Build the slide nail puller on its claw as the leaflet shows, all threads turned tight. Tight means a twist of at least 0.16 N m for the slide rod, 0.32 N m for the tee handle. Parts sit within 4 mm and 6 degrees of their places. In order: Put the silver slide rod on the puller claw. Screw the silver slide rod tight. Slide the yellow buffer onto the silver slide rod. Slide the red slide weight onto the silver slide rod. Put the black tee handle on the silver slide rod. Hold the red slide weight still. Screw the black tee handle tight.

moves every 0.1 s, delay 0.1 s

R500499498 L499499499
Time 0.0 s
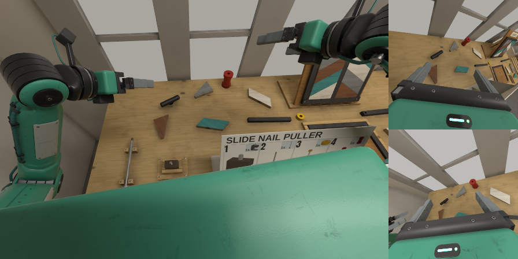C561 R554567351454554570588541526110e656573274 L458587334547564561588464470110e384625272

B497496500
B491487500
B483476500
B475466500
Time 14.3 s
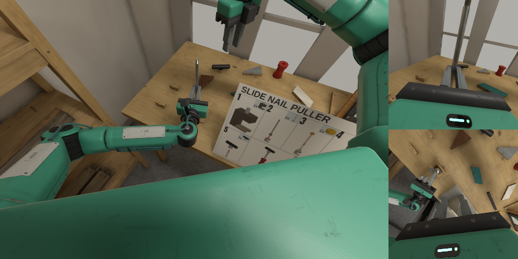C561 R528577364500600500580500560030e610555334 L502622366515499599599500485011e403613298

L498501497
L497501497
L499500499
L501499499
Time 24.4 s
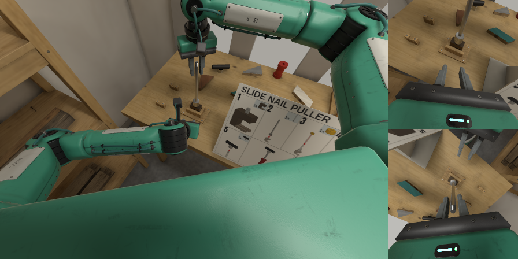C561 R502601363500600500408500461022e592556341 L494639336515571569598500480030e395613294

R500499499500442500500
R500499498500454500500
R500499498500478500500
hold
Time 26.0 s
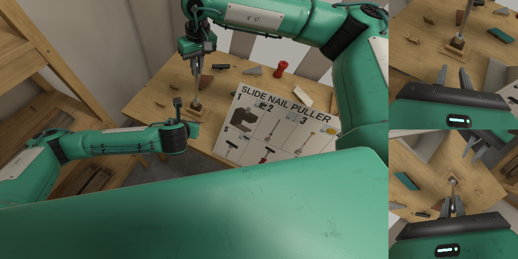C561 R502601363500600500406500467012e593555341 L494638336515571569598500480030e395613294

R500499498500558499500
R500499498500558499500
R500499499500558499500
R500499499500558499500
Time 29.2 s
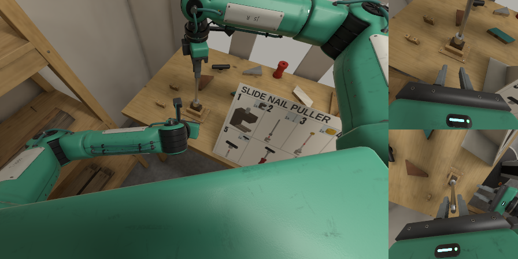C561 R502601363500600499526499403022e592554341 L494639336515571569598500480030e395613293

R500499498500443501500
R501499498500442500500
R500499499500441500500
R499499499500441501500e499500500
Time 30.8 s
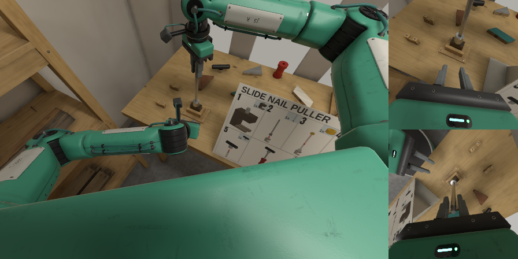C561 R502601362500600500440500580022e592556341 L494639336515571569598500480030e395613293

R499499499500442500500e499497501
R500499499500442501500
R500499499500442501500
R500499499500442500500
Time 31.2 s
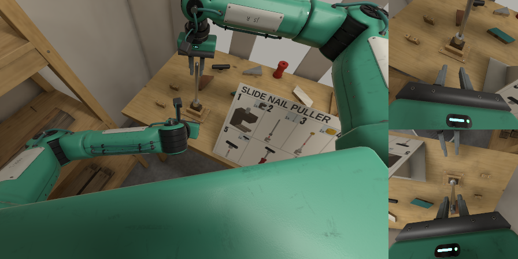C561 R502601363500600500400500504022e593555341 L494639336515571569598500480030e395613293

R500499499500442500500
R499499499500441500500
R500499498500442500500
R500499498500456500500
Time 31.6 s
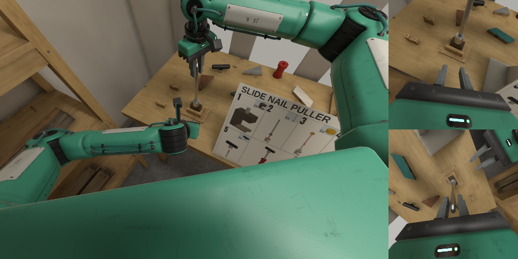C561 R502601363500600500434500425022e592556341 L494639336515571569598500480030e395613293

R500499499500479500500
R500499499500494500500
hold
hold
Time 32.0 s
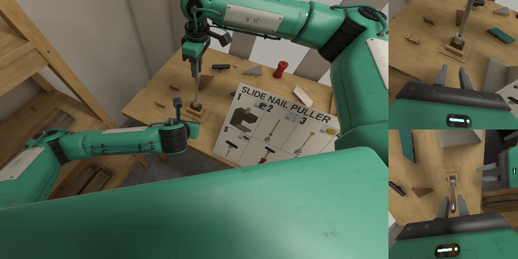C561 R502601363500600500459500409022e592556341 L494639336515571569598500480030e395613293

R499499499500501500478
hold
hold
R500499498
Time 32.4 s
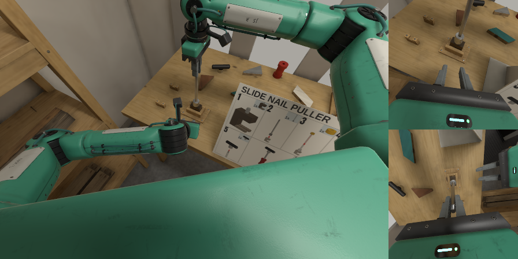C561 R502601363500600500459500409012e592556341 L494639336515571569598500480030e395613293

R500499498500513500500
R500499498500537500500
R500499499500553500500e499497501
R500500499500557500500
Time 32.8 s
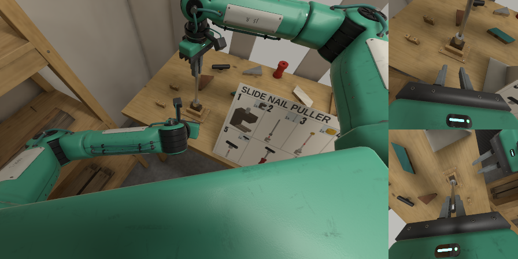C561 R502601362500600500429500430012e592556341 L494639335515571569598500480030e395613293

R500500499500558500500
R500499498500558499500
R500499498500558499500
R500500499500558499500
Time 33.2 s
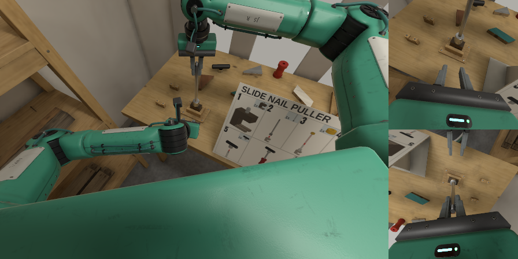C561 R502601362500600500401500510012e592555341 L494638336515571569598500480030e395613294

R500500499500559500500
R500500498500559499500
R500500499500558499500
R500500499499558499500e498497501
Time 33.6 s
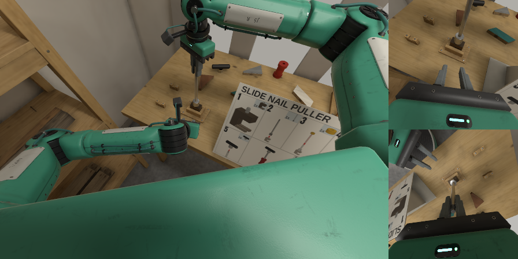C561 R502601363500600500446500584012e592555341 L494638336515571569598500480030e395613294

R500500499499558499500
R500500498500558499500
R500500498500558499500
R500500498499558499500
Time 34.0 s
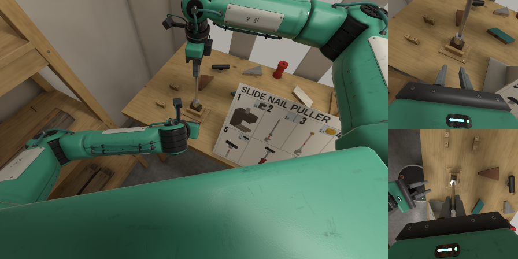C561 R502601363499600500531500595012e593555341 L494639336515571569598500480030e395613293

R500500498499558499500
R500500498499558499500
R500499498499558499500
R500499498499559499500e498498501
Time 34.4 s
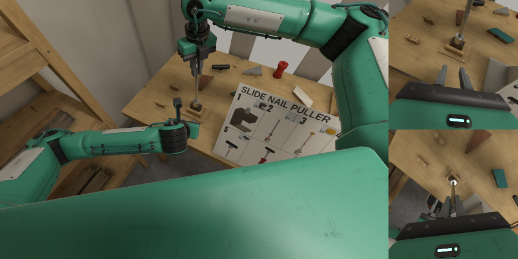C561 R502601363500600500593500537012e593555341 L494639336515571569598500480030e395613293

R500499499499559499500
R500499499499558499500
R500499498500558499500
R500499498500558499500
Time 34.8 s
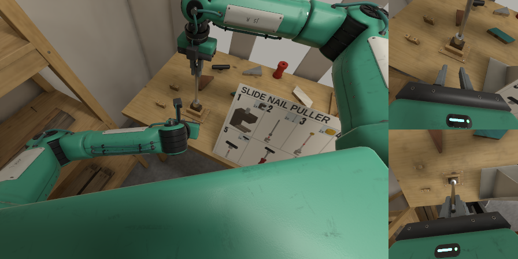C561 R502602363500600500587500451012e592555341 L494639336515571569598500480030e395613293

R500499499500558500500e498498500
R500499499499558499500
R500499499499545499500
R500499498500522499500
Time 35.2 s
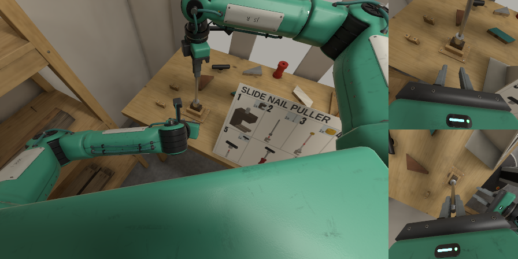C561 R502601363500600500520500402012e592554341 L494639336515571569598500480030e395613293

hold
hold
hold
R500499499499500500510
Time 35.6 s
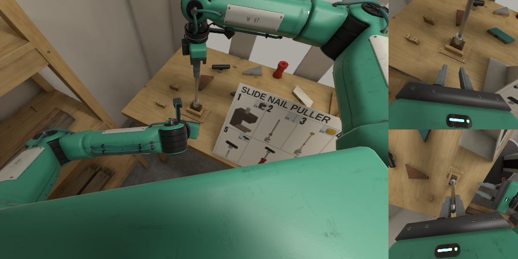C561 R502602363500600500509500400012e593554341 L494639336515571569598500480030e395613293

hold
R500499498
hold
R500499499500486500500
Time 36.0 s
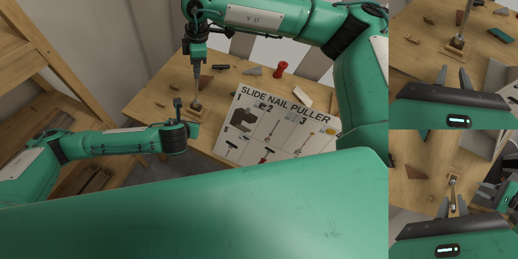C561 R502602363500600500509500400022e593554341 L494639336515571569598500480030e395613293

R500499499500463500500
R500500499500447500500
R500500499500442500500
R500499498500442500500
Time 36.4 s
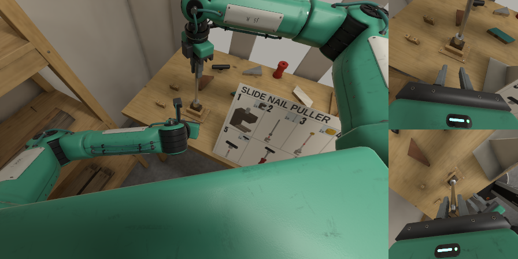C561 R502602363500600499563500422022e592555341 L494639336515571569598500480030e395613293

R499499498500442501500e499499501
R499499499500442501500
R500499499500442501500
R500499499500442501500
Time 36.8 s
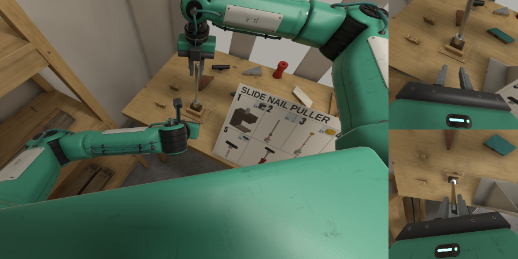C561 R502602363500600499600500499022e592555341 L494639336515571569598500480030e395613293

R500499499500442500500
R500499499500442500500
R500499499500442501500
R500499499500442501500
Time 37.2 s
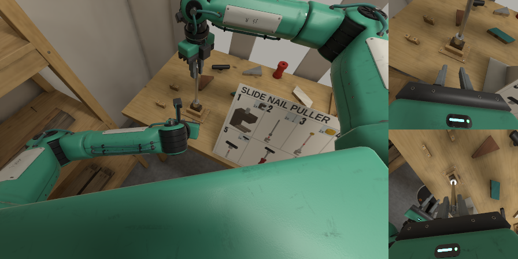C561 R502602363500600499564500577022e592556341 L494639336515571569598500480030e395613293

R500499499500441501500
R500499499500441501500e499498501
R500499499500442501500
R500498498500442500500
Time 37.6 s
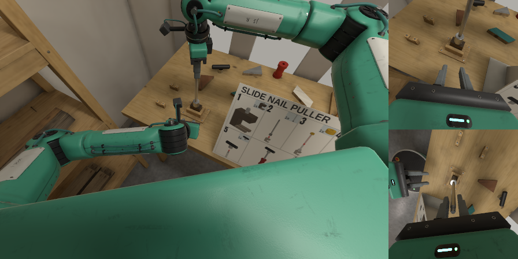C561 R502601363500600500480500598022e592555341 L494639336515571569598500480030e395613293

R500499498500442500500
R499499499500442501500
R500499499500442501500
R500499499500442500500
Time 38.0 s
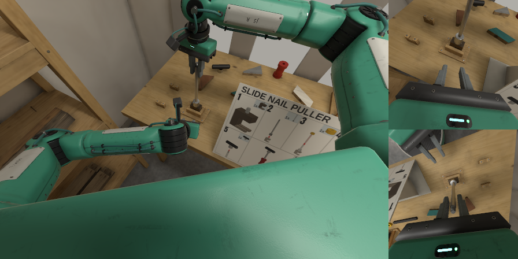C561 R502601363500600500411500546022e592556341 L494639336515571569598500480030e395613294

R500499499500442500500
R499499499500442500500
R500499499500442500500e499497501
R500499498500442500500
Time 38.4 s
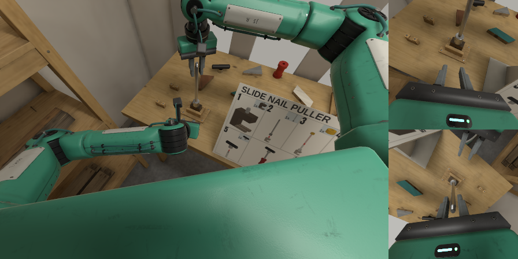C561 R502601363500600500408500461022e592556341 L494639336515571569598500480030e395613293

R500499499500442501500
R500500499500455500500
R500499499500479500500
R499499499500494500500
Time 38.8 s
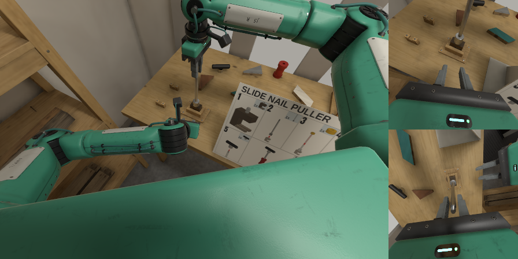C561 R502601363500600500458500409022e592556341 L494638336515571569598500480030e395613294

hold
hold
R500499498500501500478
hold
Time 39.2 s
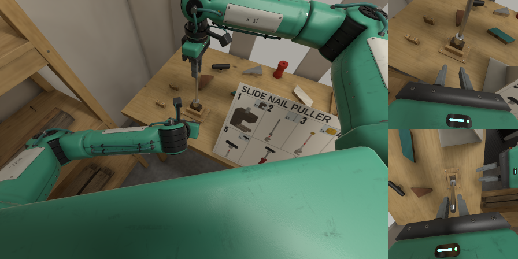C561 R502601363500600500460500409018e592556341 L494638336515571569598500480030e395613294

hold
hold
R500499499500513500500
R500499499500537500500
R500499498500553500500
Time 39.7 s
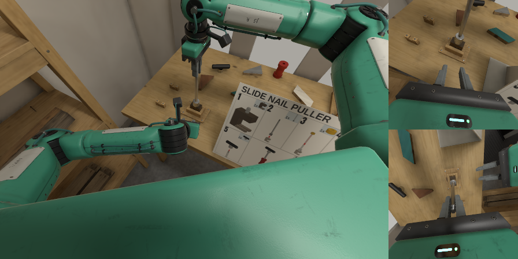C561 R502601363500600500452500412012e592556341 L494638335515571569598500480030e395613294

R500499498500557500500
R500499499500558500500
R500499499499559500500e497497501
R500499498500558499500
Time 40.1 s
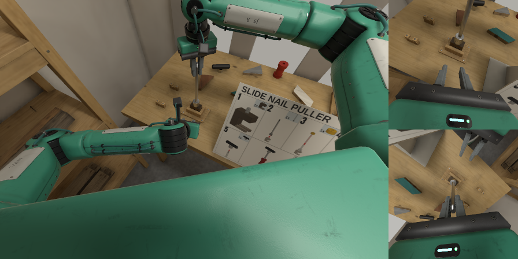C561 R502601363500600500403500477012e592556341 L494638335515571569598500480030e395613294

R500499498500558499500
R500499498500559499500
R500499499499558500500
R500499499499558499500
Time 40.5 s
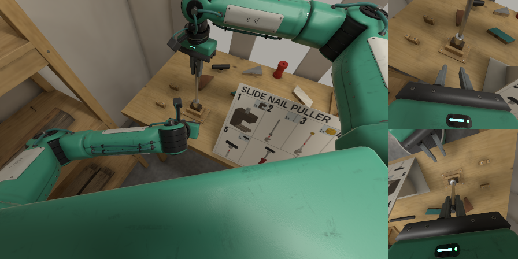C561 R502602363500600500421500561012e592555341 L494639335515571569598500480030e395613293

R500499498500558499500
R500499498500558499500
R500499498499558499500
R500499498499559499500e498497501
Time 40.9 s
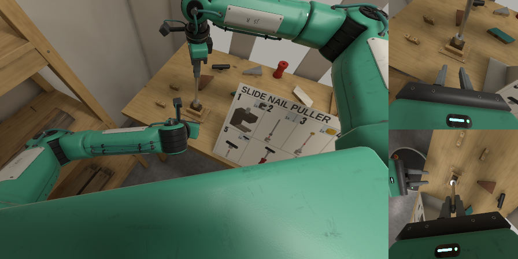C561 R502602363500600500497500600012e593556341 L494639335515571569598500480030e395613293

R500499498499559499500
R500499498499558499500
R500499498499558499500
R500499498499558499500
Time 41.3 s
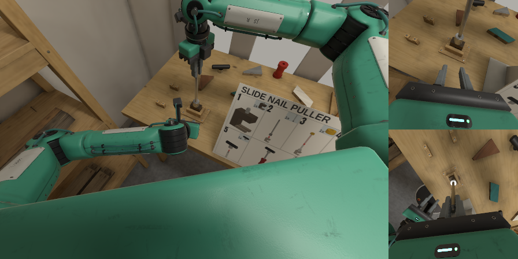C561 R502602363500600500576500565012e593555341 L494639335515571569598500480030e395613293

R500499498499558499500
R500499498499558500500
R500499498499558500500
R500499499499558499500e498498502
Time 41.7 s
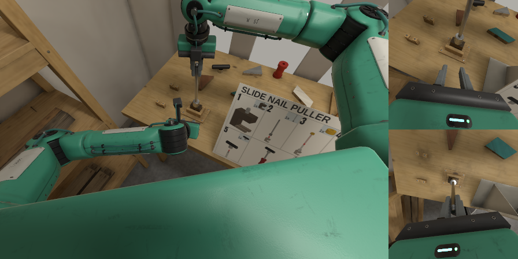C561 R502602363500600500598500482012e593555341 L494639335515571569598500480030e395613293

R500499499499559499500
R500499498500559499500
R500499498500558499500
R500499499499545499500
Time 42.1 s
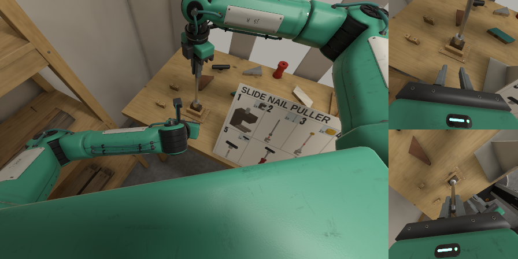C561 R502602363500600500548501412012e593555341 L494639335515571569598500480030e395613293

R500499499499522500500
hold
hold
R500499498499499499510
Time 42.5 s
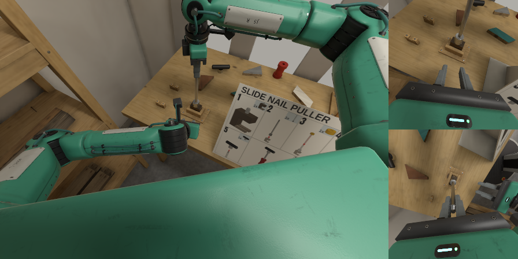C561 R502602363499600500508500400012e593555341 L494639335515571569598500480030e395613293

hold
R500498499500500500500
hold
R500499499500496500500
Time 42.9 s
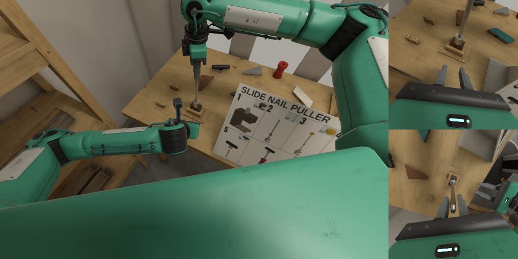C561 R502602363500600500509500400022e592555341 L494639336515571569598500480030e395613293

R500500498500476500500
R500499498500455500500e499499501
R500499499500446500500
R500499499500445500500
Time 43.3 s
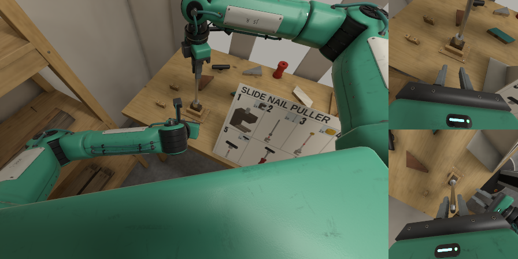C561 R502602362500600500543500410022e592555341 L494639336515571569598500480030e395613293

R499499499500444501500
R499499499500444501500
R500499499500444500500
R500499498500444500500
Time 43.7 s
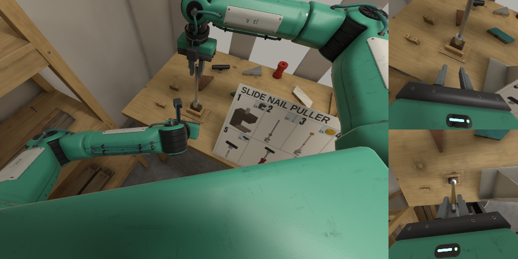C561 R502602363500600500596500472022e592556341 L494639336515571569598500480030e395613293

R500499499500444500500
R500499499500444501500
R500499499500444501500e499498501
R500499499500444500500
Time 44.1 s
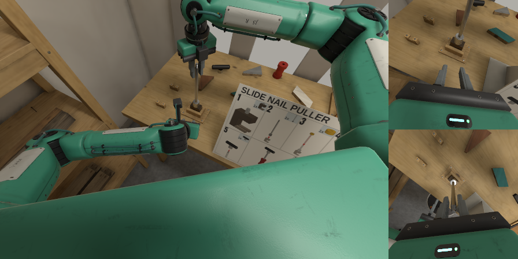C561 R502602363500600500584500555022e592556341 L494639336515571569598500480030e395613293

R500499499500444500500
R499499498500444501500
R500499498500445501500
R500499499500444500500
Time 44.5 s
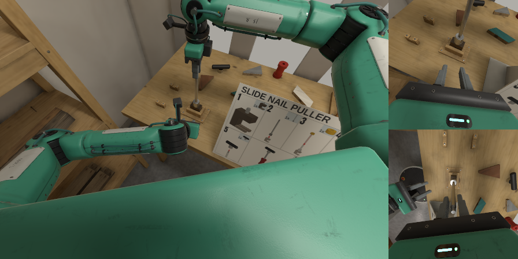C561 R502602362500600500514500599022e592555341 L494639336515571569598500480030e395613293

R500499499500444500500
R500499499500444500500
R500499499500444500500
R500499499499444501500
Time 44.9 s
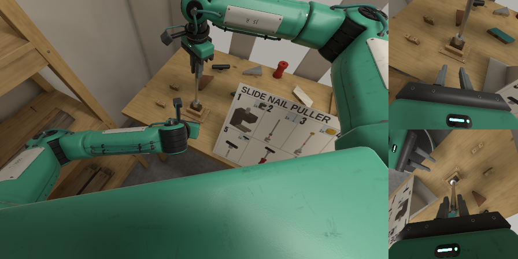C561 R502602363500600500435500576022e592556341 L494639336515571569598500480030e395613293

R499499499499444501500e499498501
R500499499500444500500
R500499499501444500500 L500499499
R500499498500445500500
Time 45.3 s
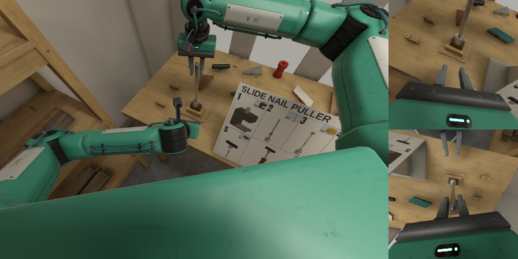C561 R502601363500600500400500500022e592555341 L494638336515571569598500480030e395613294

R500499498500445500500
R499499499500448501500
R499499499500467500500
R500499499
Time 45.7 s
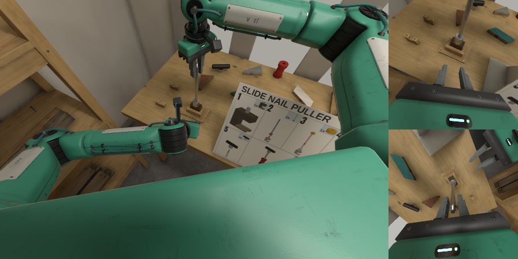C561 R502601362500600500432500427022e592556341 L494638336515571569598500480030e395613294

hold
R500499499500500500500
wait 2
R500499499500500500478
hold
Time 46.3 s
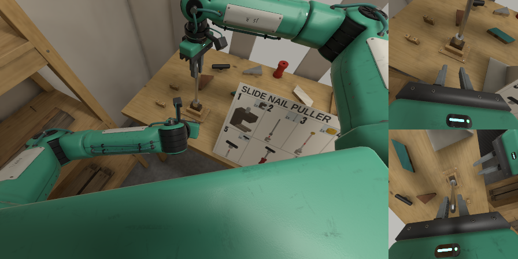C561 R502601363500600500440500420022e592556341 L494638336515571569598500480030e395613294

hold
hold
R500499498500504500500
R500499498500523500500
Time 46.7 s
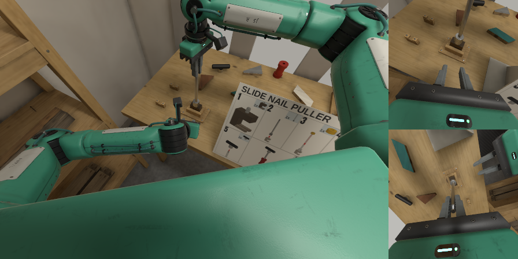C561 R502601363500600500440500420012e592556341 L494638336515571569598500480030e395613294

R500499499500544500500
R500499499500553500500
R500499498500554500500e500499500
R500499498500554499500
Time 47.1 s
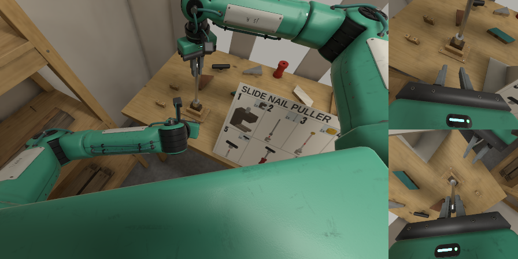C561 R502601363500600500407500464012e592556341 L494638335515571569598500480030e395613294

R500499499500555499500
R500499499500555499500
R500499499500554499500
R500499498500554499500e497498501
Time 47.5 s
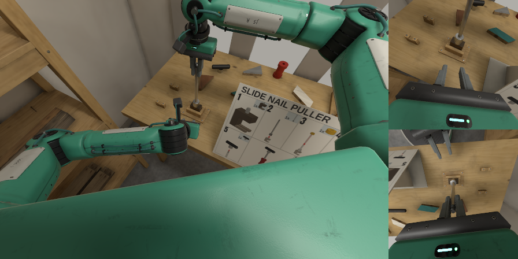C561 R502602363500600500410500544012e592556341 L494639335515571569598500480030e395613293

R500500498500555499500
R500500498500555499500
R500500499500554499500
R500500499499554499500
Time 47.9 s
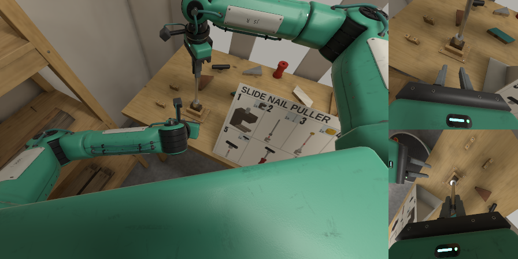C561 R502602363499600500472499596012e593556341 L494639336515571569598500480030e395613293

R500500498499555499500
R500500498499554499500e498497501
R500500498499554499500
R500500498499555499500
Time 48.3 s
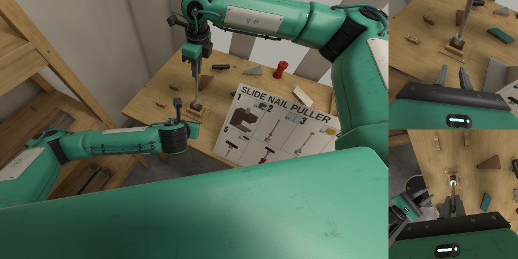C561 R502602363499600501552500585012e593555341 L494639336515571569598500480030e395613293

R500500498499554499500
R500500498499555499500
R500500498499555499500
R500499498499554500500
